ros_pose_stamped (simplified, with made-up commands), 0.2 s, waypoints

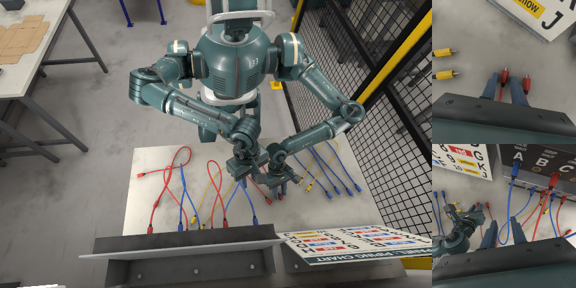R 531 -6 260, 22 12 -97, 47 -89 0, 28. L 515 151 20, 48 17 -86, 37 -93 3, 28. Base. Camera 750 -108 887, -49 1 -87, 7 100 -2
right_pose: {position: {x: 0.5314, y: -0.0059, z: 0.2602}, orientation: {x: -0.963, y: -0.238, z: -0.121, w: 0.030}}
right_gripper: {position: 0.0281}
left_pose: {position: {x: 0.5152, y: 0.1507, z: 0.0202}, orientation: {x: -0.947, y: -0.185, z: -0.258, w: 0.037}}
left_gripper: {position: 0.0276}
base: {forward: 0.0000, left: 0.0000, turn_left: 0.000}

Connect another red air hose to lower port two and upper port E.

right_pose: {position: {x: 0.5311, y: -0.0060, z: 0.2602}, orientation: {x: -0.963, y: -0.238, z: -0.121, w: 0.030}}
left_pose: {position: {x: 0.5169, y: 0.1504, z: 0.0178}, orientation: {x: -0.947, y: -0.185, z: -0.259, w: 0.036}}
